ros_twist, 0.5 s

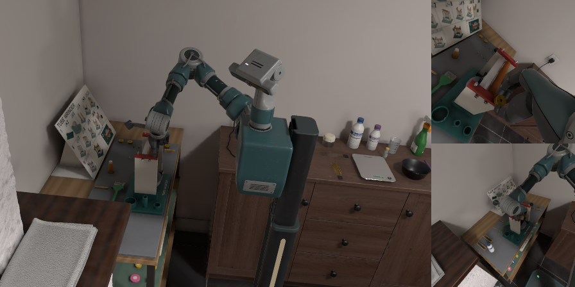R 420 -174 260, -1 -1 -100, 9 -100 1, 19, tips 15 30 124, 24 64 125, 6 64 125, -10 43 56, -22 42 51. Base. Camera 209 1233 1194, -1 -85 -52, -99 -5 10

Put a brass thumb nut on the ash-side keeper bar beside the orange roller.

twist: {linear: {x: -0.002, y: -0.002, z: 0.002}, angular: {x: 0.01, y: 0.02, z: 1.50}}
gripper: {position: 0.029}
thumb: {thumb_x: -0.001, thumb_y: -0.022, thumb_z: 0.002}
index: {index_x: 0.001, index_y: 0.015, index_z: 0.002}
middle: {middle_x: 0.000, middle_y: 0.016, middle_z: 0.002}
ring: {ring_x: 0.000, ring_y: 0.000, ring_z: 0.000}
little: {little_x: 0.000, little_y: 0.000, little_z: 0.000}
cmd_vel: {linear: {x: 0.000, y: 0.000}, angular: {z: 0.000}}
